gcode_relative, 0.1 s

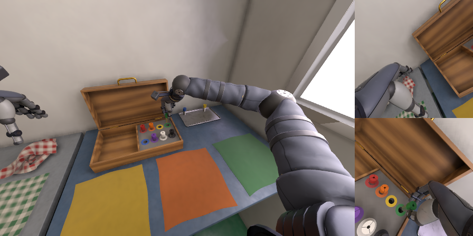R 624 -154 116, 0 1 -100, 98 18 0, 16, tips 15 30 124, 24 62 125, 6 60 125, -10 43 56, -22 41 51. L 520 280 255, 0 0 -100, -100 0 0, 96, tips 15 12 123, 21 -106 124, 4 -106 125, -13 -107 122, -28 -104 102. Base. Head -20 37. Camera 132 -29 480, 75 -27 -61, -34 -94 0

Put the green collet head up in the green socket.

T1 G91 G1 X-0.1 Y-0.1 Z-5.0 A0.0 B0.0 C0.0 S1.1
T1 M100 (index) 1.1 0.7 -0.7
